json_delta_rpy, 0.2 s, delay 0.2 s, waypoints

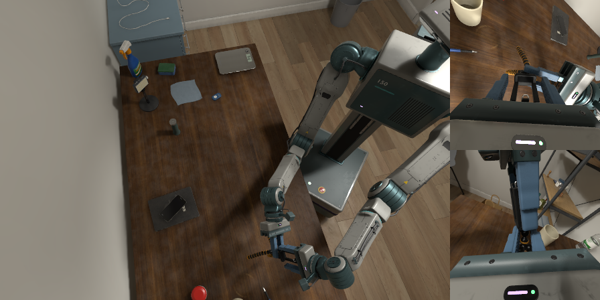R 798 -100 210, 73 58 -35, 67 -54 51, 19. L 798 -76 235, 11 -61 -79, -54 -70 47, 62. Camera 951 -228 1264, -35 -23 -91, -54 84 -1

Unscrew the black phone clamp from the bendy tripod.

{"right": {"position": {"x": -0.2, "y": 0.0, "z": 0.6}, "rotation": {"roll": 0.3, "pitch": -0.6, "yaw": -0.1}, "grip": 0.00}, "left": {"position": {"x": -0.2, "y": 0.3, "z": 1.2}, "rotation": {"roll": 0.5, "pitch": 0.4, "yaw": 0.6}, "grip": 0.30}}
